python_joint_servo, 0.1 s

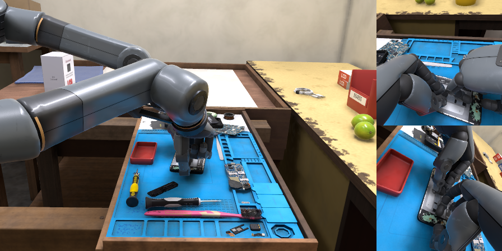R joints 52 32 -35 64 67 -62 -24, 726 -155 5, 1 0 -100, 67 74 1, 7, tips 17 28 108, 25 58 110, 6 44 64, -13 42 57. L joints 83 11 -100 21 -60 37 -143, 744 -93 22, -10 -48 -87, -98 -11 18, 0, tips 15 -39 123, 24 -49 125, 6 -48 121, -13 -42 61. Torso joints 496. Camera 451 -746 353, 39 85 -36, 91 -40 3
right.servo_j([0.904, 0.558, -0.617, 1.120, 1.166, -1.074, -0.418])
right.gripper.move(0.007)
right.move_thumb(0.017, 0.028, 0.108)
right.move_index(0.025, 0.058, 0.110)
right.move_middle(0.006, 0.044, 0.064)
right.move_ring(-0.013, 0.042, 0.057)
left.servo_j([1.456, 0.187, -1.746, 0.375, -1.049, 0.644, -2.489])
left.gripper.move(0.000)
left.move_thumb(0.015, -0.039, 0.123)
left.move_index(0.024, -0.049, 0.125)
left.move_middle(0.006, -0.048, 0.121)
left.move_ring(-0.013, -0.042, 0.061)
torso.move(0.496)

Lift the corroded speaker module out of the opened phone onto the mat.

right.servo_j([0.910, 0.555, -0.617, 1.113, 1.167, -1.074, -0.418])
right.gripper.move(0.000)
right.move_thumb(0.020, 0.045, 0.100)
right.move_index(0.024, 0.041, 0.098)
right.move_middle(0.006, 0.045, 0.064)
right.move_ring(-0.013, 0.041, 0.057)
left.servo_j([1.435, 0.161, -1.741, 0.335, -1.040, 0.648, -2.514])
left.move_thumb(0.016, -0.043, 0.122)
left.move_index(0.024, -0.052, 0.125)
left.move_middle(0.006, -0.051, 0.123)
left.move_ring(-0.013, -0.041, 0.062)
